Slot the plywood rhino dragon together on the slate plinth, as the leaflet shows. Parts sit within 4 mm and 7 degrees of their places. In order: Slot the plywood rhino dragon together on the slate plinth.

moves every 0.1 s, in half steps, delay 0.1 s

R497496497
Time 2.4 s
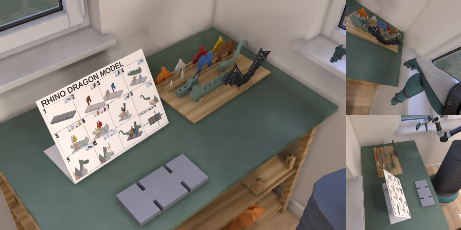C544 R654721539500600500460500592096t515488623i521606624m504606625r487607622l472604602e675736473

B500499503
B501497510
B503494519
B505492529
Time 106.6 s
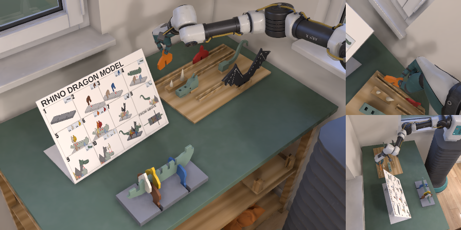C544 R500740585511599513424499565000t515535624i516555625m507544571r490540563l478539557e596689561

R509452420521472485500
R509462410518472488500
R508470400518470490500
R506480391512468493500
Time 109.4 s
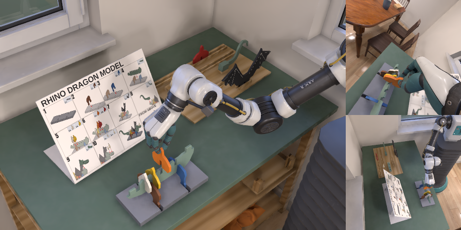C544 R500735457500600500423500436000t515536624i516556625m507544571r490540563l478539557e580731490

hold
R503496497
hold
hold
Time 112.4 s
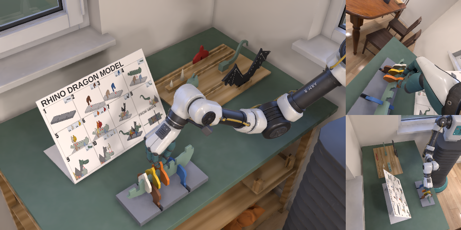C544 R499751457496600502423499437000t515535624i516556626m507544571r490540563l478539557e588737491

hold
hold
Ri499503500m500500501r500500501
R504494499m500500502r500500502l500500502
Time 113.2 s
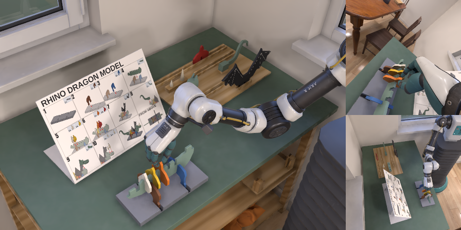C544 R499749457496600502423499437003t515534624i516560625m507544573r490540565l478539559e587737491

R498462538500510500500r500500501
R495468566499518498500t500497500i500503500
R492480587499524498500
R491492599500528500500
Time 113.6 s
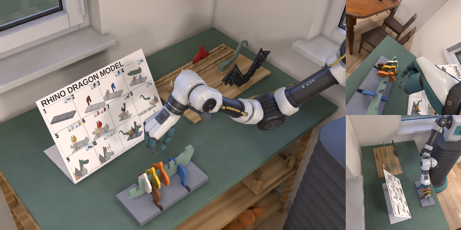C544 R498743467497600502417499444005t515532624i516561625m507544574r490540566l479539559e585735498

R489498597500528500500
R491500590500526500500
R492500582498522501500
R495502569498520501500
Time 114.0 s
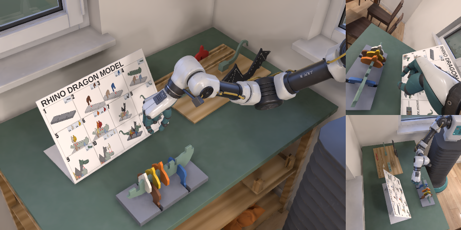C544 R496744487498600502408499461007t515531624i516563625m507544574r490540566l479539559e586731516

R496502555500516500500
R498500538500512500500
R499498524
R500496513500504500500
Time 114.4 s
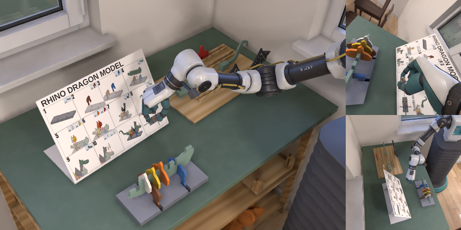C544 R494744498498600502404498471007t515531624i516563625m507544574r490540566l479539559e589727528

hold
hold
hold
B500500496
B500500484
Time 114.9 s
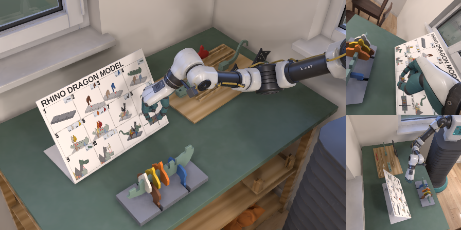C544 R494744498498600502404499472007t515531624i516563625m507544574r490540566l479539559e589726529

B500500467
B500500452
B500500440
B500500434
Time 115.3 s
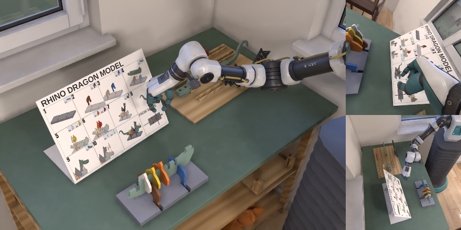C544 R500744517498600502402499482007t515531624i516563625m507544574r490540566l479539559e600726538

B500500433
B500500438
B500500447
B500500459
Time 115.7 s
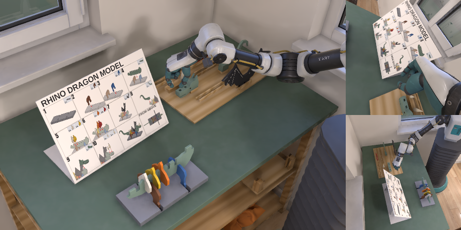C544 R514744544498600502400498500007t515531624i516563625m507544574r490540566l479539559e613726546

B500500476
hold
R500498497
hold
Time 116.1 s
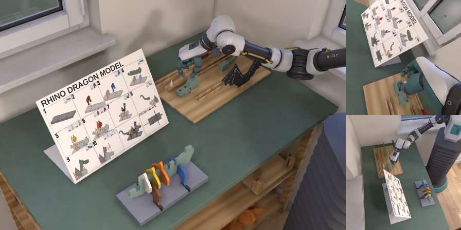C544 R522744555499600502400498508007t515531624i516563625m507544574r490540566l479539559e621726550

hold
hold
R504496507500502500500
R508498519500506500500
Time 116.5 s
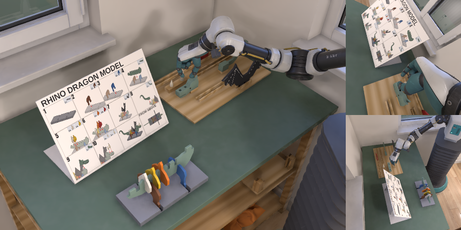C544 R522745555499600502400499508007t515531624i516563625m507544574r490540566l479539559e621726550

R513498541500512500500
R518498560500518500500
R523498582498524501500
R525498593498528501500
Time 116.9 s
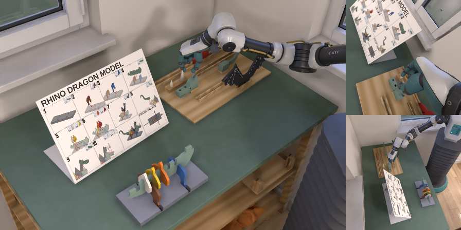C544 R524745565499600502402499518007t515531624i516563625m507544574r490540566l479539559e624723555

R527498602500530500500
R527498602500530500500
R528500604500530500500
R528502604500530500500
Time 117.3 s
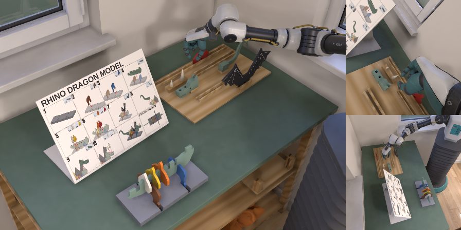C544 R530745590499600501409499541007t515531624i516563625m507544574r490540566l479539559e632710567

R528506604500530500500
R527508602500530500500
R527512602500530500500
R527518599500528500500
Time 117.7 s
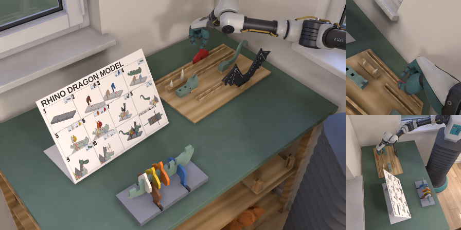C544 R535748612500600501420500560007t515531624i516563625m507544574r490540566l479539559e631707569

R526524588500526500500
R521530573500522500500
R516534551500516500500
R510532531502510499500
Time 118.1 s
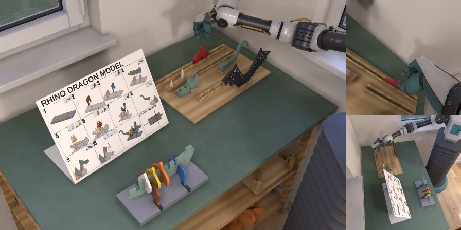C544 R539754628500600499430500572007t515531624i516563625m507544574r490540566l479539559e624708565

R506526513
R504516502503502500500
R503506497
hold
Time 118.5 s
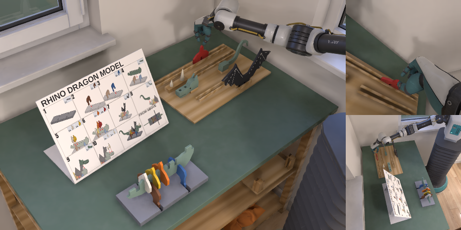C544 R540759631500600500432500573007t515531624i516563625m507544574r490540566l479539559e621710563

hold
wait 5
R503502495
R503510495497500500500
R503518497
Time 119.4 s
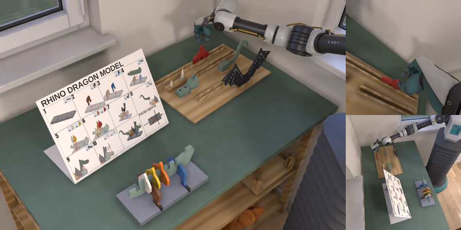C544 R540759631500600500432500573007t515531624i516563625m507544574r490540566l479539559e621710563

R502520496500500500500
R502518496
R503510497
hold
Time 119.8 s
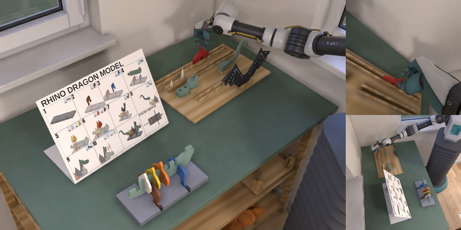C544 R540765631500600499432501573007t515531624i516563625m507544574r490540566l479539559e619712561

hold
hold
Rt500503500i500496500
hold
Ri500495500
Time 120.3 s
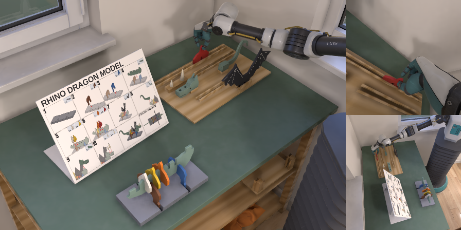C544 R540765631500600500432501573007t515531624i516562625m507544574r490540566l479539559e619712561

Rt499503500i500495500
Ri501495500
Rt500503501i501495500
Rt501500500i500498499
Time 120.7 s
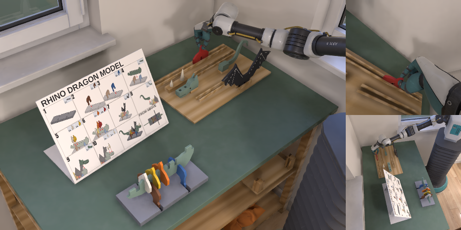C544 R540765631500600500432500573000t515535624i516556626m507544574r490540566l479539559e619712561

Rt501502499i500498499m500500499r500500498l500500499
Rt500505499i500496499m500500498l500500498
Rt500505499m500500497r500500497
Rr500501498
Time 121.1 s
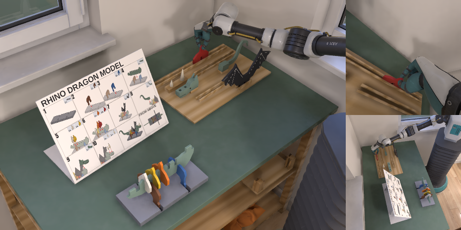C544 R540765631500600500432501573000t515535624i516555626m507544573r490540565l478539558e619712561

hold
Rl501500499
hold
R505488496
R503478495
R503466497
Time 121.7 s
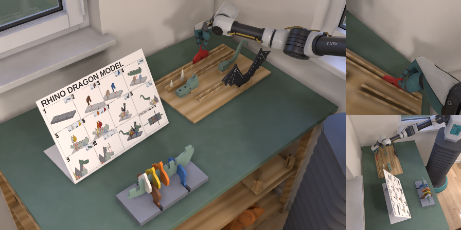C544 R540765631500600500432501573000t515535624i516555626m507544571r490541563l479539557e619712561

R503456495
R501444489500496500500
R498436478500492500500
R491430461500484500500
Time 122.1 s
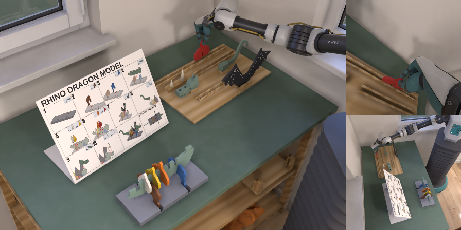C544 R540757630500600500431500573000t515535624i516555626m507544571r490541563l479539557e622709564

R486430439500476500500
R480432423500468500500
R478440417498464501500
R476446414498464501500
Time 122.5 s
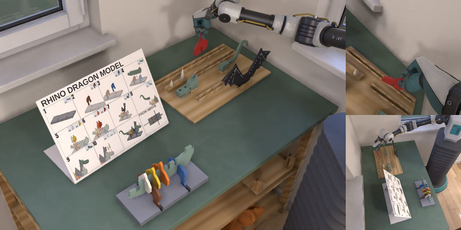C544 R537743619500600500421500561000t515535624i516555626m507544571r490541563l479539557e629704569

R477450413500464500500
R476454414500464500500
R477458415498464501500
R478462423497468500500
